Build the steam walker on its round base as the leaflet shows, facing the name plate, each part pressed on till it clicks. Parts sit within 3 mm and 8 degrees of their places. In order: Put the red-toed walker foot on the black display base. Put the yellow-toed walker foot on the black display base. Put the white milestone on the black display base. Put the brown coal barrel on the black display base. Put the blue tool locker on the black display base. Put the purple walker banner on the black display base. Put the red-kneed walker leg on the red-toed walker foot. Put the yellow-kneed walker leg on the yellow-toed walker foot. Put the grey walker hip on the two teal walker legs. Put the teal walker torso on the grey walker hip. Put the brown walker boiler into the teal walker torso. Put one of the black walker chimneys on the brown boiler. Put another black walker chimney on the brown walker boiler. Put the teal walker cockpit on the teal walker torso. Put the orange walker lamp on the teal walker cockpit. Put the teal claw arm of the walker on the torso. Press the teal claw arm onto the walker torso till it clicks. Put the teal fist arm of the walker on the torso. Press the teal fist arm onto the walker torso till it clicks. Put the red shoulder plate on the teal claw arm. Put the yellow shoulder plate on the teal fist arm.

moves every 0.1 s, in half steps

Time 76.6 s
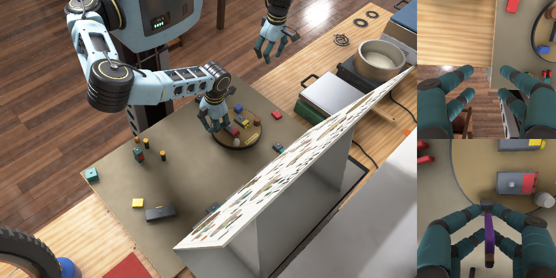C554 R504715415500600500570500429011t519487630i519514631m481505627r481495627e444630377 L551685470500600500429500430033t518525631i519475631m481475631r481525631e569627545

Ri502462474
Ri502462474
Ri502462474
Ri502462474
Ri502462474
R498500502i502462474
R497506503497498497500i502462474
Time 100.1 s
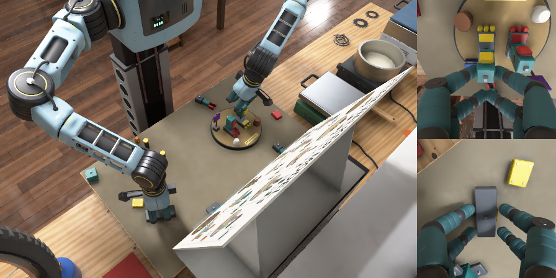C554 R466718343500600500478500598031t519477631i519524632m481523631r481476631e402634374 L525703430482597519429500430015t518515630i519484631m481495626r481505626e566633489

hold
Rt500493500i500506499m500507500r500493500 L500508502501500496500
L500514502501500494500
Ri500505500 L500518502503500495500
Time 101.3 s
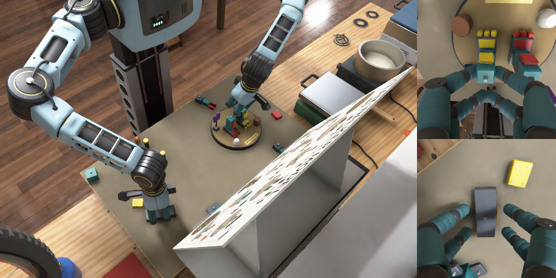C554 R466718343500600500478500598044t519470631i519530631m481530631r481470631e402634374 L525708430485597520429503430015t518515630i519484631m481495626r481505626e565635487

L501524504
L502524502
L502524502
L502524502
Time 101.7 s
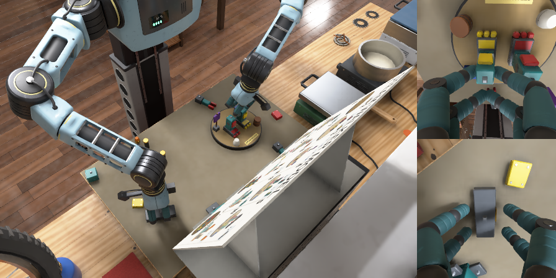C554 R466718344500600500478500598044t519470631i519530631m481530631r481470631e402634374 L525708430486597519429503430014t518514629i519483631m481495626r481505626e565635486

hold
L501516504
L501510504
L501504504
L501500504
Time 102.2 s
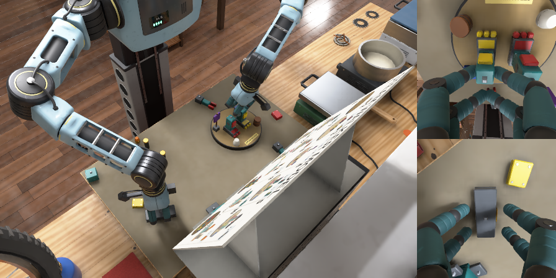C554 R466718343500600500478500598044t519470631i519530631m481530631r481470631e402634374 L525708430486597519429503430015t518514629i519483631m481495626r481505626e565635486

L501498504
hold
hold
R499504504 Lt500481491i500532483m500520488r500481488
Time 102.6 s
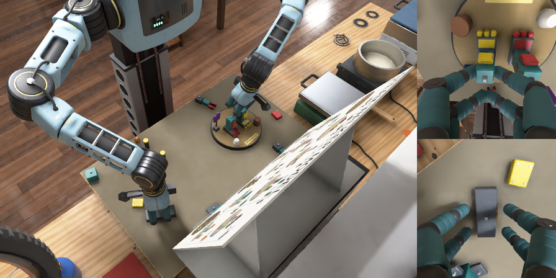C554 R466718343500600500478500598044t519470631i519530631m481530631r481470631e402634374 L525708430485597520429503430015t518514629i519483631m481495626r481505626e565635487

R500512502 L502498502t500493498i500512496m500507497r500493497
R500518502 Lt500501500i500499500m500499500r500501500
R500520502 L502496502t500503500i500497500m500497500r500503500
R500518502 Lt500504500i500495500m500495500r500505500
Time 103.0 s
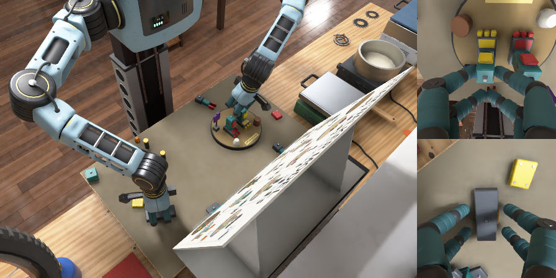C554 R466721343500600500478500598044t519470631i519530631m481530631r481470631e403635373 L525707430485597520429503430020t518517630i519481631m481493627r481507627e565635487

R500514502 L501496504t500507500i500494499m500489502r500511502
L499496504t500507501i500497500m500488503r500512503
R499502504 L499492504t501504501m500489503r500511503
L499478504m500492502r500507502
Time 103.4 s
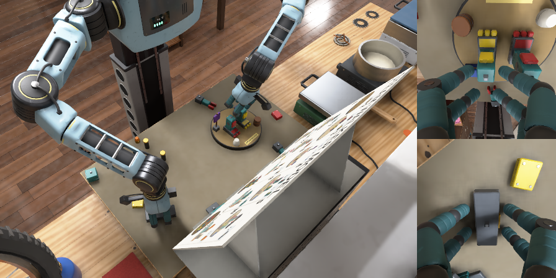C554 R466723343500600500478500598044t519470631i519530631m481530631r481470631e403636373 L525707430485597520429503430031t518524631i519476631m481482629r481518629e565634487

L503462503r500505501
L527444498497500497500m500497501r500503501
L558438491493500494500
L598454483488500491500
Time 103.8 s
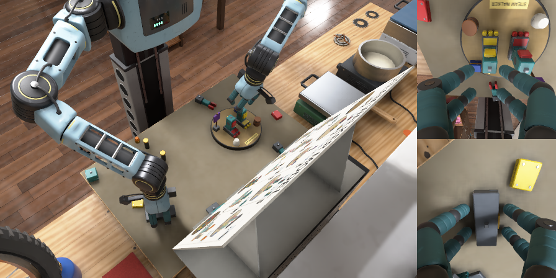C554 R466723343500600500478500598044t519470631i519530631m481530631r481470631e403636373 L529699429486597518429503430031t519524631i519476631m481477631r481523631e566631489

L630478476484500488500e513480532
Re504498499 L652496473483500486500
L660504471481500485500
L658506470481500483500
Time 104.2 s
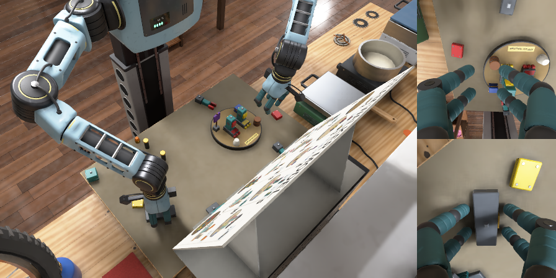C554 R466723343500600500478500598044t519470631i519530631m481530631r481470631e403636373 L552697424492599509429501429031t519524631i519476631m481477631r481523631e568628494

L647508474481502483500
L613514483485502486500
L572518490
L536514496
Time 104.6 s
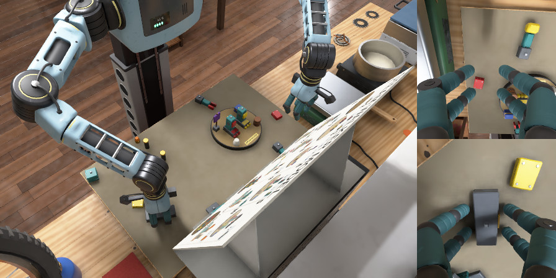C554 R466723343500600500478500598044t519470631i519530631m481530631r481470631e403635373 L572699420498600501429500430031t519524631i519476631m481477631r481523631e569630496

hold
L504504501498500498500
hold
hold
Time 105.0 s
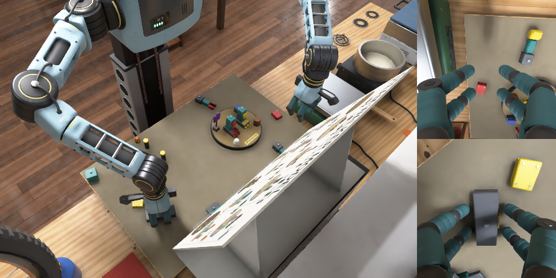C554 R466723343500600500478500598044t519470631i519530631m481530631r481470631e403635373 L574700420500600500429500430031t519524631i519476631m481477631r481523631e569630495

hold
R500500502t500512500i500488500m500489500r500512500
hold
R500502502t500512500i500488500m500488500r500512500
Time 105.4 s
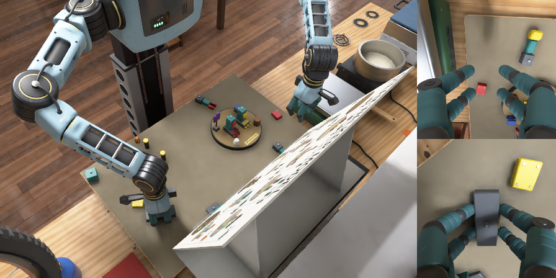C554 R466723343500600500478500598029t519478632i519523632m481523631r481478632e403635373 L574700420500600500429500430031t519524631i519476631m481477631r481523631e569630495

Rt500501499i500499499m500494500r500502499
Rt500511496i500483494m500485495r500516494
R500500502t500521490i500469485m500470486r500530485
R500498502t500528486i500460477m500461477r500540476
R500494502m500462478r500539478
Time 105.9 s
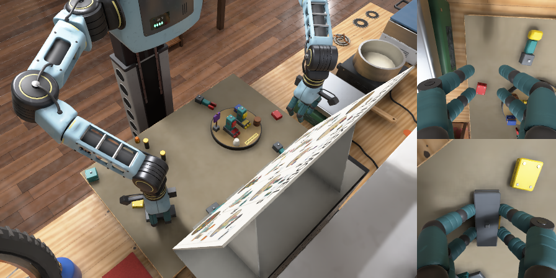C554 R466723343500600500478500598025t519480630i519522631m481521631r481480631e403636373 L574700420500600500429500430031t519524631i519476631m481477631r481523631e569630495

R501484504500498500500t500526488r500538478
R504472509500492500500 L499498504
R517468526498470500500
R529470544498446500500
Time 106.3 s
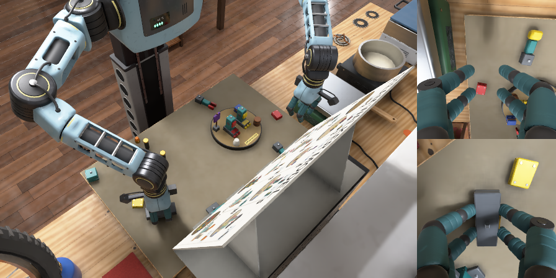C554 R467720344500600500473500596025t519481630i519522631m481521631r481480631e402634374 L574700420500600500429500430031t519524631i519476631m481477631r481523631e569630495

R540474558500426500500
R546476568500416500500
R548476570500410500500
R548476570500408500500e532486495 Le498502498
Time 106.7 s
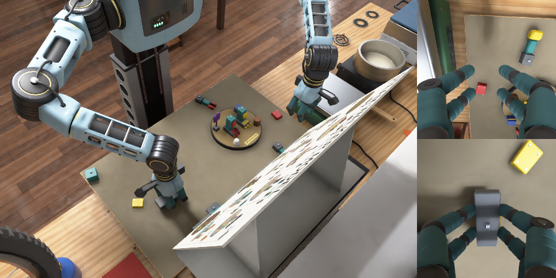C554 R474716354500600499434500575025t519481630i519522631m481521631r481480631e404633373 L574700420500600500429500430031t519524631i519476631m481477631r481523631e569630495

R550474571500408500500
R548474570502410500500
R547476572502410500500
R547476572500410500500
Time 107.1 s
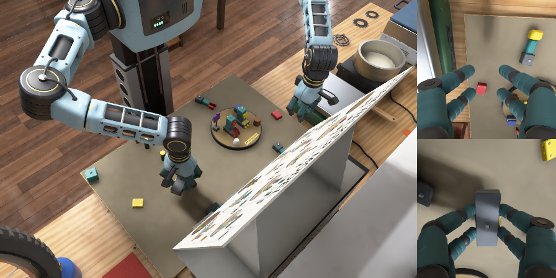C554 R482712365500600500405500532025t519481630i519522631m481521631r481480631e410631372 L574700420500600500429500430031t519524631i519476631m481477631r481523631e569630495

R547476572500408500500
R548474570500408500500
R548474570500408500500e555490500
R550476571500410500500e553484502
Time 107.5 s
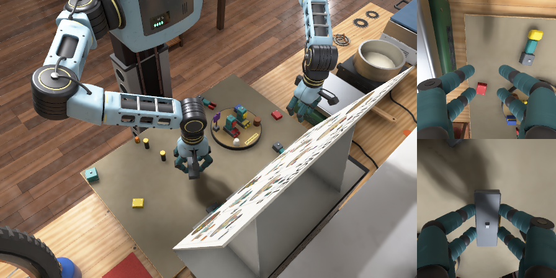C554 R490708377500600499402500479025t519481630i519522631m481521631r481480631e417630372 L574700420500600500429500430031t519524631i519476631m481477631r481523631e569630495

R548476570502410498500
R548476570502410500500
R548474570502408500500
R548474570500408500500t499525489m500462477r500537479
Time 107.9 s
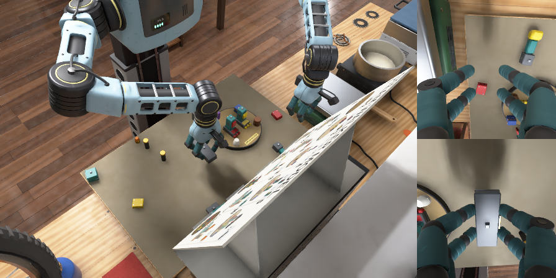C554 R498704388499600500425499433025t519481630i519522631m481521631r481480631e427628373 L574700420500600500429500430031t519524631i519476631m481477631r481523631e569631496

R548476570500410498500
R548476570500410498500
R548476570500410498500
R548476570500408500500e565490521
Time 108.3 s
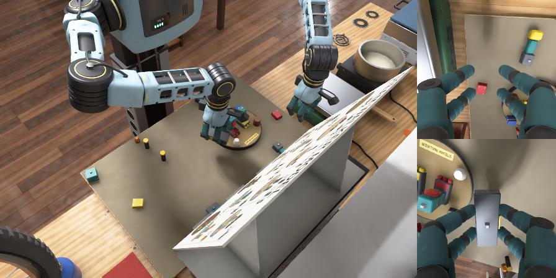C554 R507700399500600500469500405025t518480630i519522631m481521631r481480631e436627375 L574700420500600500429500430031t519524631i519476631m481477631r481523631e569631496

R548476570500408500500e563492522
R546476570500408500500e566492527
R546482570502410500500e563500529
R546490570500410500500e564500533
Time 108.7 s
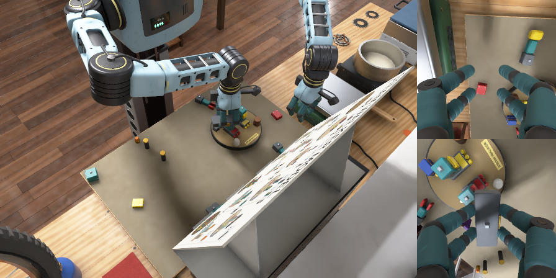C554 R515697411499600499521500402025t518480630i519522631m481521631r481480631e447625379 L574700420500600500429500430031t519524631i519476631m481477631r481523631e569631495

R546498568500412498500
R543504563500418498500
R532508550502436498500
R519510533500456498500
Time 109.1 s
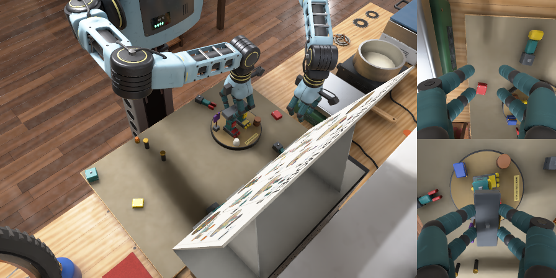C554 R522697421500600500563500422025t518480630i519522631m481521631r481480631e457627384 L574700420500600500429500430031t519524631i519476631m481477631r481523631e569631496

R508508518
R503504507500490498500
hold
hold
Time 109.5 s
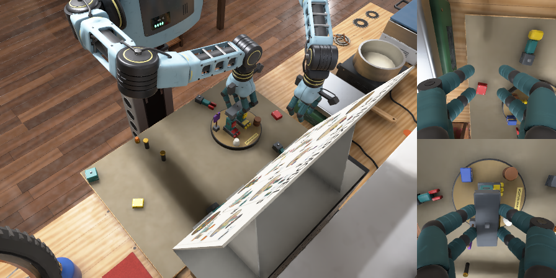C554 R524698423500600500570500429025t518480630i519522631m481521631r481480631e459627386 L574700420500600500429500430031t519524631i519476631m481477631r481523631e569631496

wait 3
R496500501
R494500499
hold
Rt500524489m500461476
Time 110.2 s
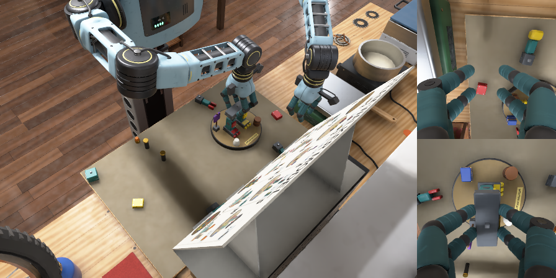C554 R524698423500600500570500429025t518480630i519522631m481521631r481480631e458628385 L574700420500600500429500430031t519524631i519476631m481477631r481523631e569631496

hold
hold
R497504503496500499500
R497508503495498497500
R497510503495498497500
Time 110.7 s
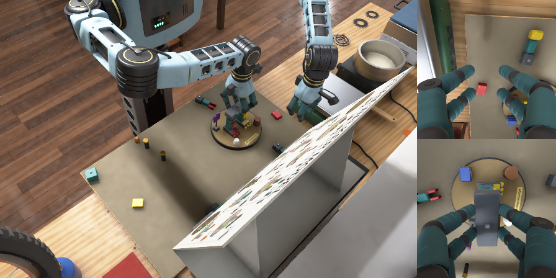C554 R523699423501600499571498429025t518480630i519522631m481521631r481480631e459628386 L574700420500600500429500430031t519524631i519476631m481477631r481523631e569631496

R495510503
R496510501
R496510501
R498512502
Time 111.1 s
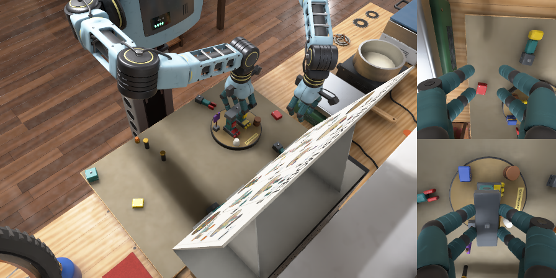C554 R523701423502600497571497430025t518480630i519522631m481521631r481480631e459628386 L574700420500600500429500430031t519524631i519476631m481477631r481523631e569631496

R498512502
R498514502
R498514500
R498518500
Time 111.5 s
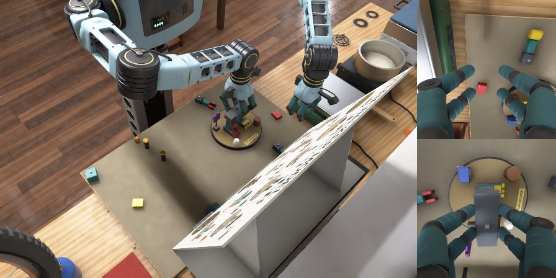C554 R523702423502600498571497430025t518480630i519522631m481521631r481480631e459629386 L574700420500600500429500430031t519524631i519476631m481477631r481523631e569631496

R498522500
R498528500t500526488i500461478m500463478r500538478
R498530500
R498530502
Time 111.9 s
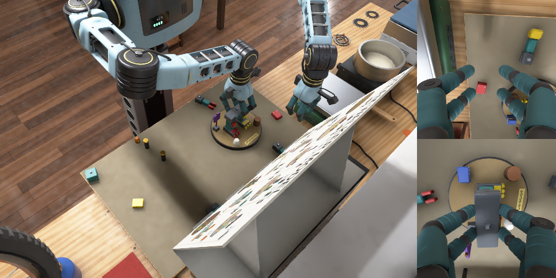C554 R523703423503600497571496429025t519481630i519522631m481522630r481481630e459629386 L574700420500600500429500430031t519524631i519476631m481477631r481523631e569631495

R498528500
R498520500
R498510500500500502500
R498504500
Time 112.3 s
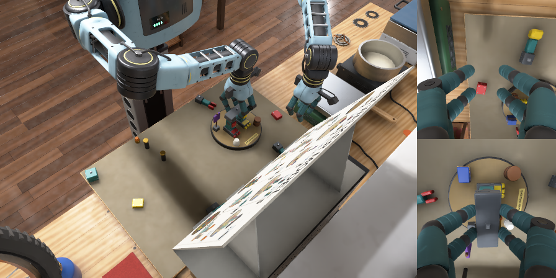C554 R523703423502600497571497429025t519481630i519522631m481522630r481481630e459629386 L574700420500600500429500430031t519524631i519476631m481477631r481523631e569631495

R498500500
R498498500
hold
hold
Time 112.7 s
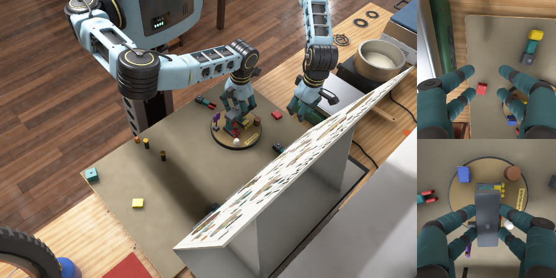C554 R523703423502600497571497429025t519481630i519522631m481522630r481481630e459629386 L574700420500600500429500430031t519524631i519476631m481477631r481523631e569631495

Rt500519492i500469486m500470486r500529486
R498498502t500507498i500489497m500489497r500511497
R498496502t500499500i500501500m500501500r500499500
Rt500497500i500503500m500503500r500497500
R498496500t500495500i500504500m500504500r500495500
R498496500t500482501i500517500m500517500r500482500
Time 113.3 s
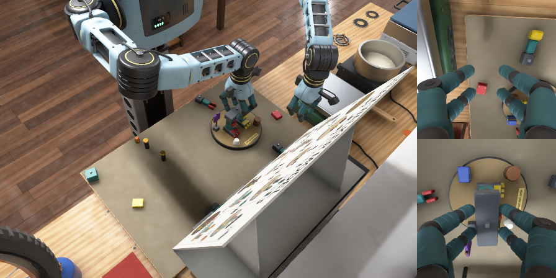C554 R523702423502600497571497429032t519477630i519526631m481525631r481477631e459629386 L574700420500600500429500430031t519524631i519476631m481477631r481523631e569631496

R498494502t500482501i500515500m500515500r500482500
R498492502t500487501i500511500r500486500
R497484497500504500500r500494500
R494474490500508498500t500499500
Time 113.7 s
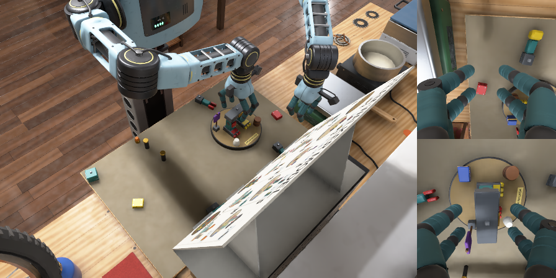C554 R523700423502600497570497429063t519460631i519539631m481540631r481461631e459628386 L574700420500600500429500430031t519524631i519476631m481477631r481523631e569631496

R489464469503526497500
R482460445505544495500
R479468421506560493500
R478484409506568491500
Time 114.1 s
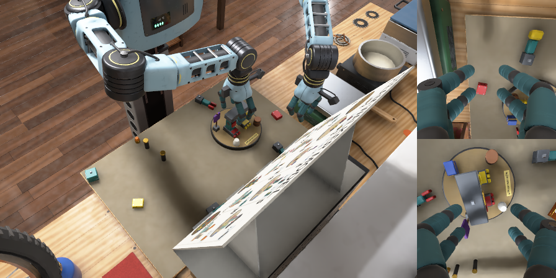C554 R521695414505600499550497414063t519460631i519540631m481540631r481460631e452626382 L574700420500600500429500430031t519524631i519476631m481477631r481523631e569631496

R479502401506572491500
R481514395504572491500
R480524391505572489500
R480530389503572488500
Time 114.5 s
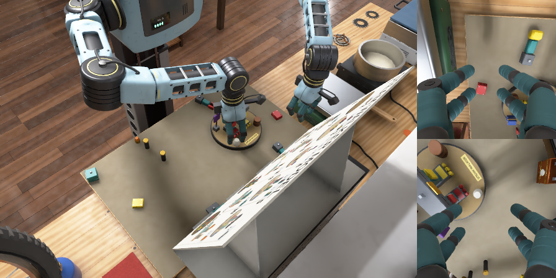C554 R518697396510599499511498401064t519460631i519540631m481540631r481460631e442627376 L574700420500600500429500430031t519524631i519476631m481477631r481523631e569631496

R479532384501572488500e449514482
R478532380498574489500e456508488
R475532375496574489500 Le498502498
R473530373496572489500e461514491
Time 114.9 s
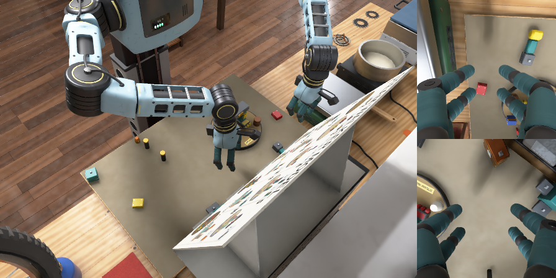C554 R515703376515599494469499405064t519460631i519540631m481540631r481460631e433629374 L574700420500600500429500430031t519524631i519476631m481477631r481523631e569631496

R472528371494572488500
R468532370494572488500
R464532371492570490500
R464530379492566490500
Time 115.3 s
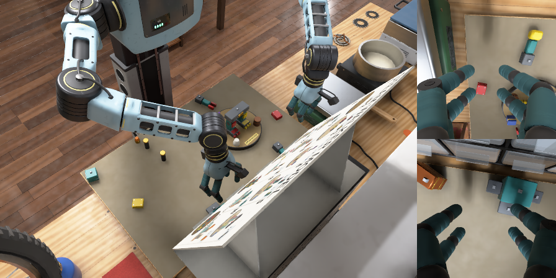C554 R510708354517597485434500425064t519460631i519540631m481540631r481460631e428632373 L574700420500600500429500430031t519524631i519476631m481477631r481523631e569631496

R470530407494550492500
R480526442495532495500
R490518473
hold
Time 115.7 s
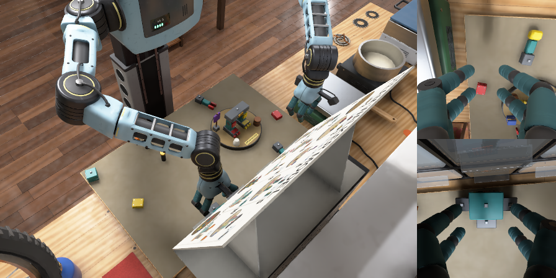C554 R507712344516597480421500438064t519460631i519540631m481540631r481460631e427635372 L574700420500600500429500430031t519524631i519476631m481477631r481523631e569631496

R498502500
hold
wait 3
R501498504
hold
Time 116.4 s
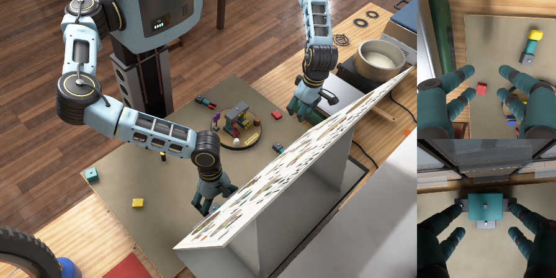C554 R507712344516597480421500438064t519460631i519540631m481540631r481460631e427635372 L574700420500600500429500430031t519524631i519476631m481477631r481523631e569631496

hold
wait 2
R500504502
R500510500
R500516500
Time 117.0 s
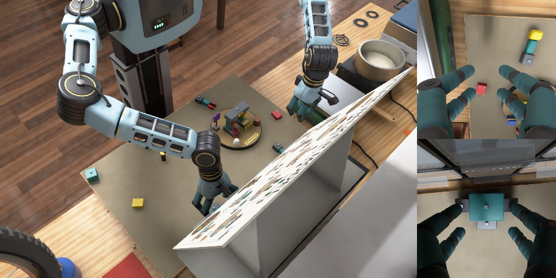C554 R507713344516597480421500438064t519460631i519540631m481540631r481460631e427635372 L574700420500600500429500430031t519524631i519476631m481477631r481523631e569631496

R500518502
R500516502
R497514503
hold
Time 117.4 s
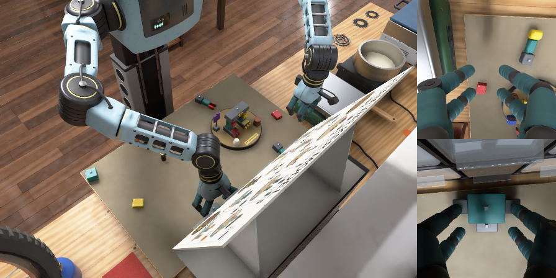C554 R507716344516596479421500438064t519460631i519540631m481540631r481460631e428637373 L574700420500600500429500430031t519524631i519476631m481477631r481523631e569631496

hold
hold
hold
hold
R500500500t500512500i500488500m500488500r500512500
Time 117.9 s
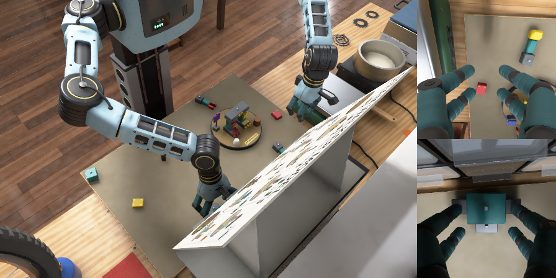C554 R507716344517596479421500438064t519460631i519540631m481540631r481460631e428637373 L574700420500600500429500430031t519524631i519476631m481477631r481523631e569631496

R500502500
Rt500512500i500488500m500488500r500512500
R500504502t500501500i500498500m500499500r500501500
R500502502t500511497i500482496m500486497r500514497
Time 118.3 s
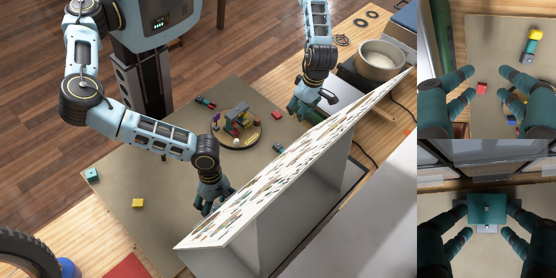C554 R507717344517596479421500438048t519468632i519533632m481529631r481472631e428637373 L574700420500600500429500430031t519524631i519476631m481477631r481523631e569631496

Rt500521493i500467488m500472490r500528490
R500498502t500529490i500457481m500463483r500537483
R500494502t500527490m500474486r500526486
R499484504t500531489i500454479m500484492r500516492
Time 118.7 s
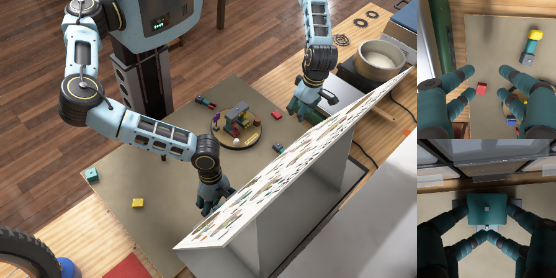C554 R507717344517596479421500438045t519470630i519532631m481506623r481495623e428637373 L574700420500600500429500430031t519524631i519476631m481477631r481523631e569631496

R502470511i500454478
R506460545
R510454582502498502500
R515450616500496500500
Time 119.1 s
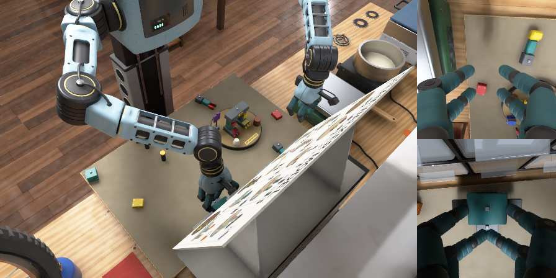C554 R508712349516597479421500438045t519471630i519532631m481506625r481495625e427634372 L574700420500600500429500430031t519524631i519476631m481477631r481523631e569631496

R519446634500494500500
R521444642500494500500t500530489i500455479e520464504
R521444644502494500500
R520444646502494502500
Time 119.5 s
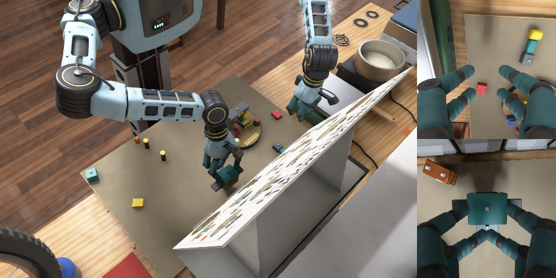C554 R512703371517596479423500436045t519471630i519532631m481506625r481495625e429629373 L574700420500600500429500430031t519524631i519476631m481477631r481523631e569631496

R520444646502494502500
R520444646502494500500
R520444646502494500500
R520448646502494500500
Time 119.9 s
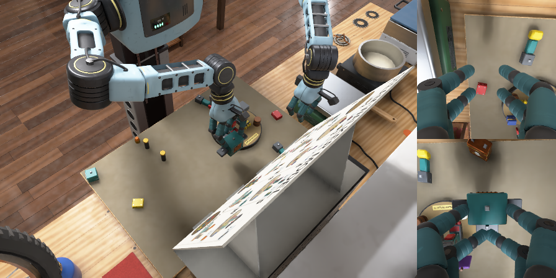C554 R515694395517596480425500433045t519471630i519532631m481506625r481495625e437624375 L574700420500600500429500430031t519524631i519476631m481477631r481523631e569631496

R520454648502494500500 L498498502
R519464644500494500500
R517476633
R512488601500496500500
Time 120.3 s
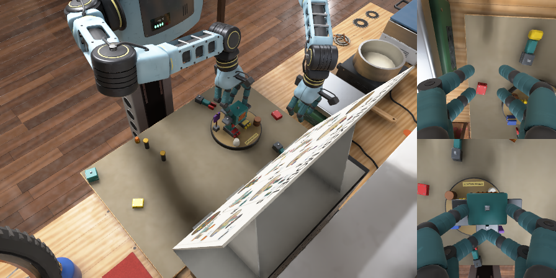C554 R519687418518596480427499431045t519471630i519532631m481506625r481495625e450621381 L574700420500600500429500430031t519524631i519476631m481477631r481523631e569631496

R507500569
R502502535t500529490i500455480m500486492r500514491
hold
R497500503
